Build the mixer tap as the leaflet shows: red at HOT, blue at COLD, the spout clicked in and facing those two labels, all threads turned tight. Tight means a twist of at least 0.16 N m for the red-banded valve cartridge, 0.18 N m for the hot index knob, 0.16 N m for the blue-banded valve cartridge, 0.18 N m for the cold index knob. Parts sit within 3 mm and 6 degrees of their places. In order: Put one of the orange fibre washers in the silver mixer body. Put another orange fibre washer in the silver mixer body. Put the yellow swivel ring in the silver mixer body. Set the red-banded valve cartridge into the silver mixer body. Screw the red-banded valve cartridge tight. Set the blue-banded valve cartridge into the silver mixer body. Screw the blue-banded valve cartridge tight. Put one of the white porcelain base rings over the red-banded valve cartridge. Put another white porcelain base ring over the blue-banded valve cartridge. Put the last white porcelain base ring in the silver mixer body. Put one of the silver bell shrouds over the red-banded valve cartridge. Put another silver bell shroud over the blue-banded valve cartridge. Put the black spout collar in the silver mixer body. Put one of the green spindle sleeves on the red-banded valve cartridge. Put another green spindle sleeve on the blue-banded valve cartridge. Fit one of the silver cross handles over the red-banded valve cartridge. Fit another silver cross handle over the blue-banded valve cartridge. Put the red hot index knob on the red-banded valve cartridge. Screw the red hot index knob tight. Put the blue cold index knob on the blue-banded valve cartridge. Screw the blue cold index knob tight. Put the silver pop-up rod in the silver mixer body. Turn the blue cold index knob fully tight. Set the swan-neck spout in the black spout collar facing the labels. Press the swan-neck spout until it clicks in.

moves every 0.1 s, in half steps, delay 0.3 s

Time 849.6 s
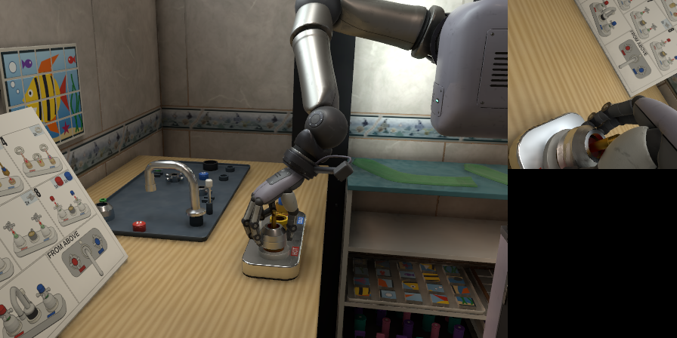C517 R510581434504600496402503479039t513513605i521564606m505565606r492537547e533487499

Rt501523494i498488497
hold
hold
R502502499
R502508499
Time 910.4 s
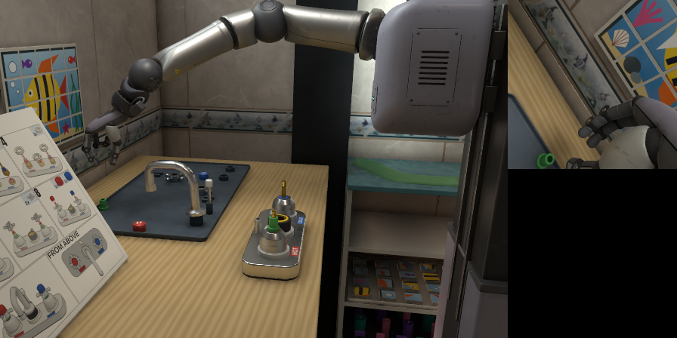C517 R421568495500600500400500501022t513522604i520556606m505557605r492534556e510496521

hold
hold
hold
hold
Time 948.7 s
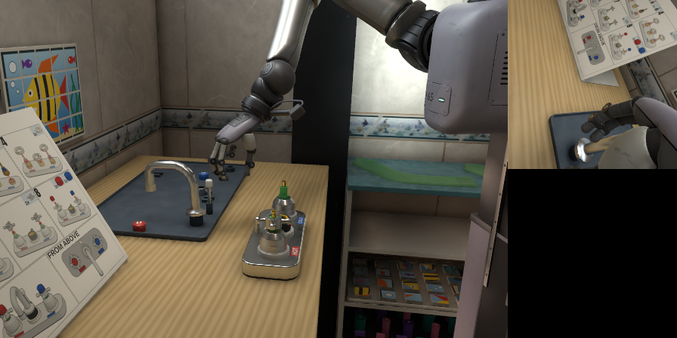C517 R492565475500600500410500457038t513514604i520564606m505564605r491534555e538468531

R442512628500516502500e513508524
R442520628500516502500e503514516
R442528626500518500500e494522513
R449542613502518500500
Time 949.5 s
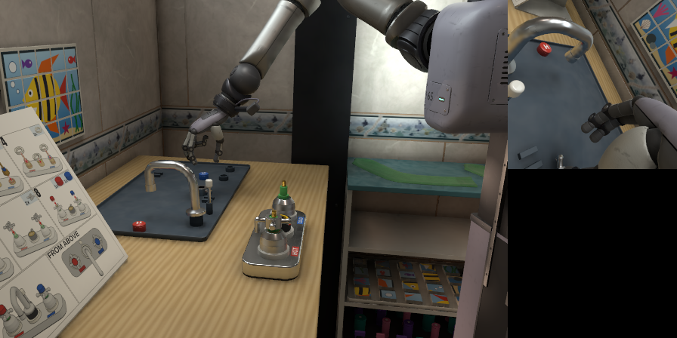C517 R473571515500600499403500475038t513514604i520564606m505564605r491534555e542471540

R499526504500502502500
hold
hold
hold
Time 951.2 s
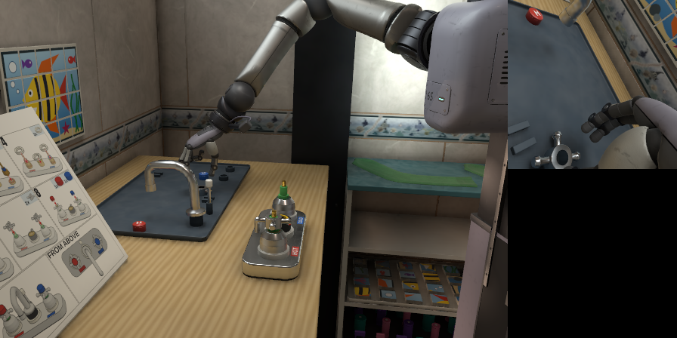C517 R470581521500600500402500479038t513514604i520564606m505564605r491534555e540481545

R502530498
R502522498
R502514500
R502510500t500504500i500494499m500496500
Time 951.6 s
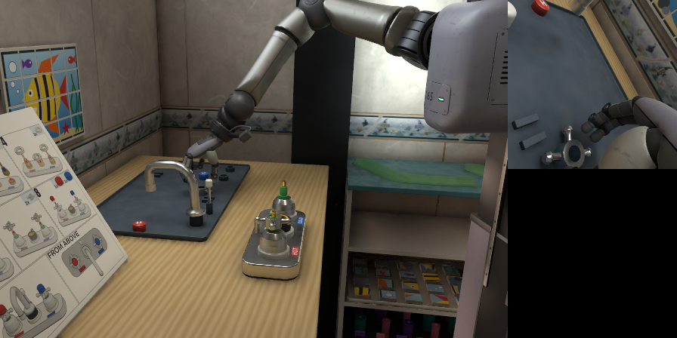C517 R470587521500600500402500479038t513514604i520564606m505564605r491534555e539487546

R502506500t500512500m500489500
Ri500494500
Rt500501500i500501500m500501500
Rt500506498i499497499m500499498
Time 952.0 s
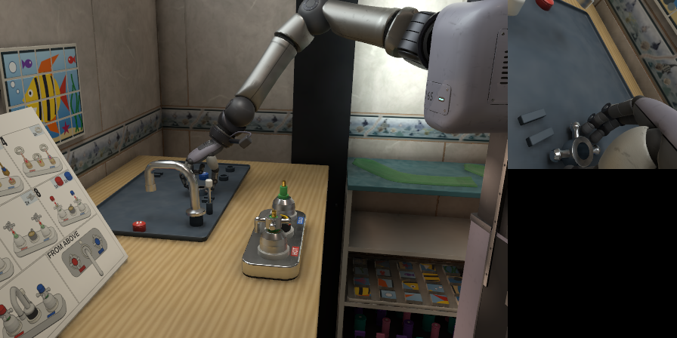C517 R471590521500600500402500479033t513516604i520561605m505562605r491534555e539490547

Rt501514496i499493498m500495497r500500497
Rt502519494i499490498m500491497
hold
Rt502518495i499490498m499490497r500500498
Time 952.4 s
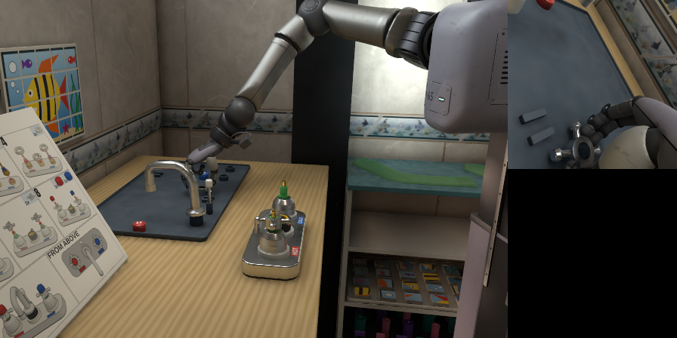C517 R471590521500600500402500479027t512520604i520559605m505559605r491534555e539490547

Rr500500498
Rr500500498
R502484498500502500500r500501498
R502460498500506500500
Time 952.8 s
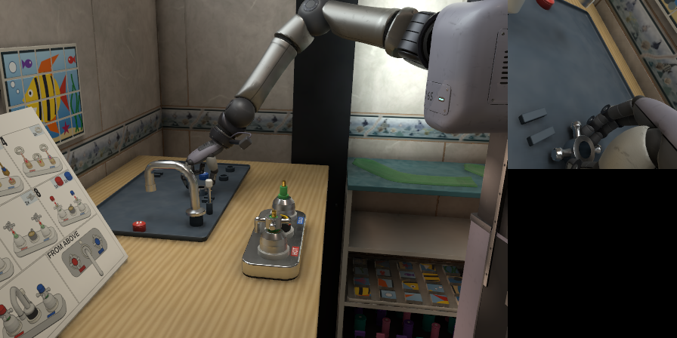C517 R471590521500600500402500479024t513522604i519558605m505558605r491534552e539491547

R505426493500516500500r500501498
R510398488500530500500e522414486
R518382476500540500500e529404480
R528378464500548500500r500501498e535404479
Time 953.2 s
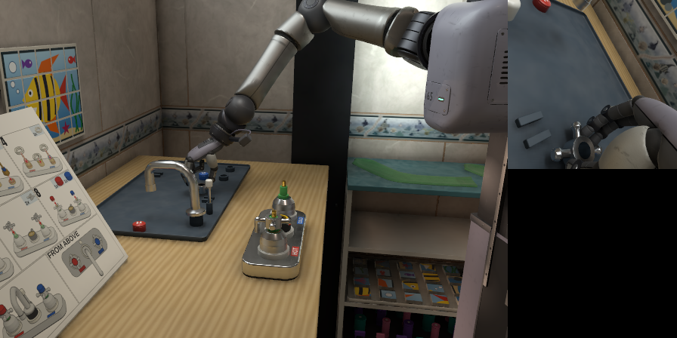C517 R470587521500600500402500481024t513521604i519558605m505558605r491535549e539489547

R539388448502550498500e532414474
R553402431502550498500e527426471
R564422417502550498500e516438463
R575440407500550500500
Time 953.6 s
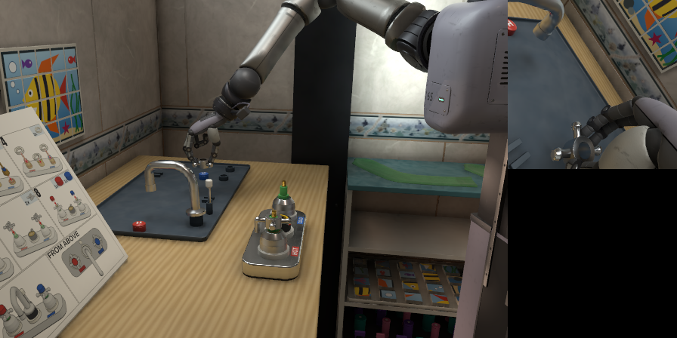C517 R473569518499600499400499502024t513521604i519558605m505557605r491536547e543475544

R582458402500550500500
R588474401500550500500
R592488402502548500500
R597496405502550500500
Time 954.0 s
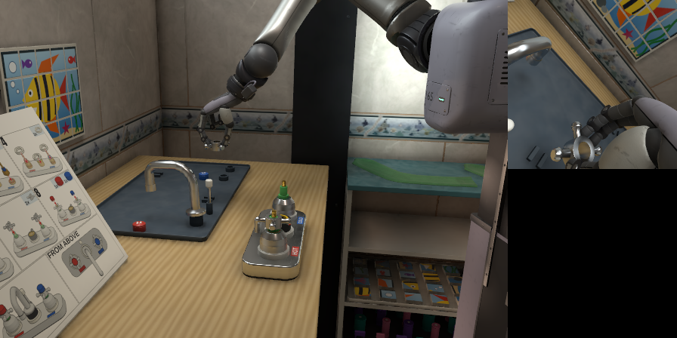C517 R483557505500600500404500529024t513521604i519558605m505557605r491536546e546464539

R601500408500550500500
R604500412500550500500
R601502419500548500500
R593504428500542500500
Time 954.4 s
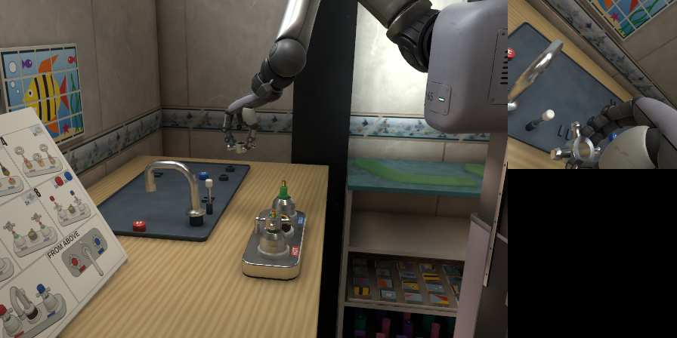C517 R497555490500600500416500554024t513521604i519558605m505557605r491536546e543459527

R575512444500534498500
R550522462500522498500t500518495i500491498
R527524481
R511518492
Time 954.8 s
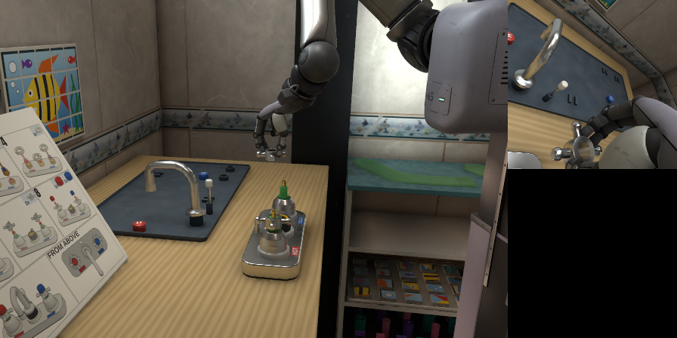C517 R512556478499600500432499573024t513521604i519558605m505557605r491536546e539457512

hold
hold
hold
hold
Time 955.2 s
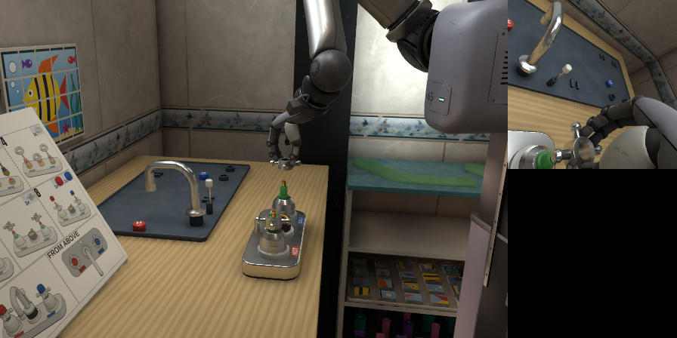C517 R517559474500600500437500578024t512521604i519557605m505558605r491536546e536459505

R496518503489504494500
R491534506480508489500t503519494m499492497
R491544508480508489500
R493540505
R498530502
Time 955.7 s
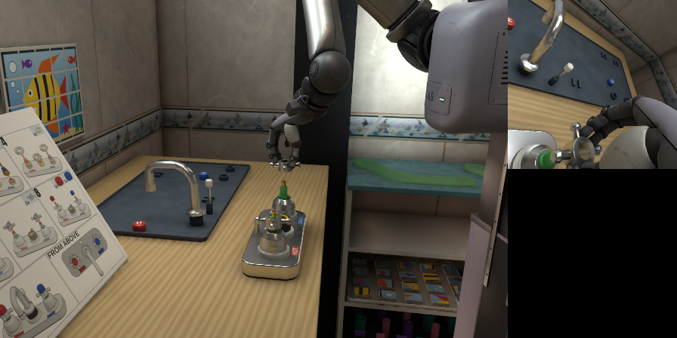C517 R517560474502600498438503578024t511521604i519557605m505558605r491536546e536460505

R502522498498500500500
R502514498
R502510498
R501504496
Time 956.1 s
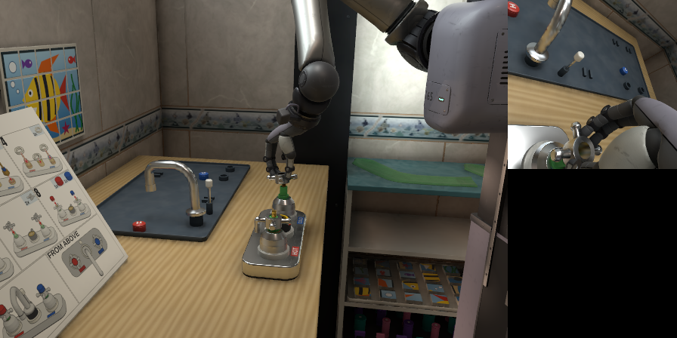C517 R516567475505599490440511580024t512521604i519558605m505558605r491536546e533464509

R505502495
R507502493
R506502491
R505502493505500503500
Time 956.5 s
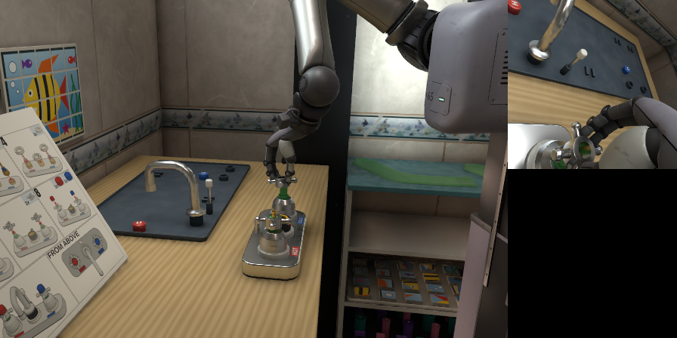C517 R516568475505599490440511579024t512522604i519558605m505558605r491536546e532465508

R503502493507500507500
R503500495512500510500t501517495i500490497
R503500495514500512500
R501500496512500510500
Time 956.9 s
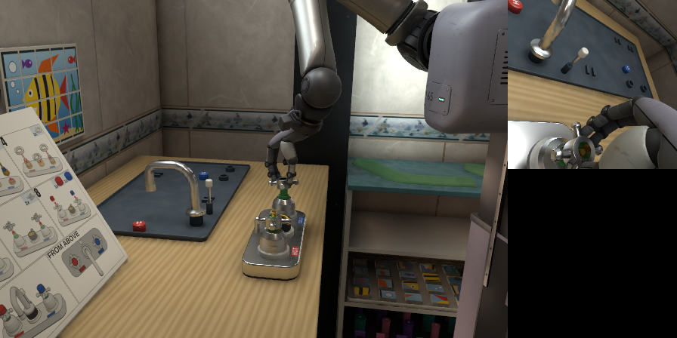C517 R516569474504599491440510580024t512522604i519558605m505558605r491536546e532466507

hold
hold
hold
hold
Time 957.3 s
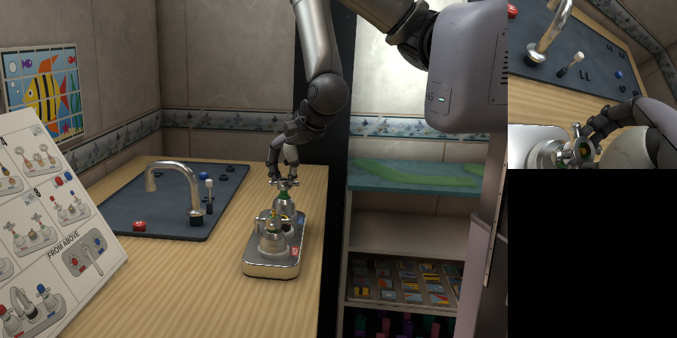C517 R516569474499600498440501580024t512521604i520558605m505558605r491536546e531466502

hold
hold
R500500500
Rt503518495i500491498
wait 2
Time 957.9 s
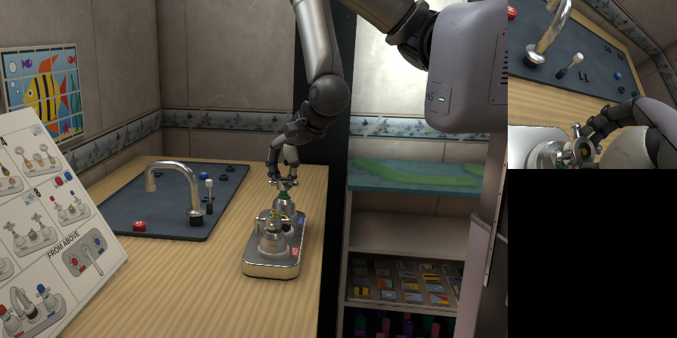C517 R516569474498600498440500580024t511521604i520558605m505558605r491536546e531466500

R502506500
R502514500
R502518500
R500516500
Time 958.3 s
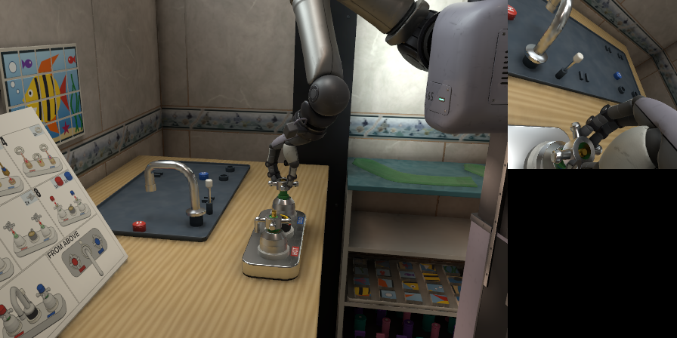C517 R516569474498600498440500580024t512521604i520558605m505558605r491536546e531466501

R500510500
R502506500
R502504498
hold
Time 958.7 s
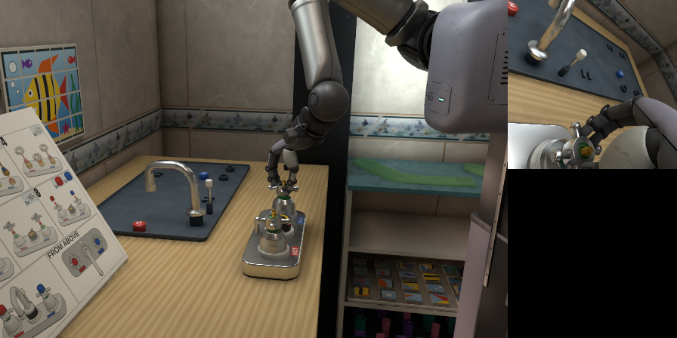C517 R516572474498600498440500580024t512521604i520558605m505558605r491536546e530468500

hold
hold
Rt501510498i500495499m500496499
Rt501500500i500499500m500499500
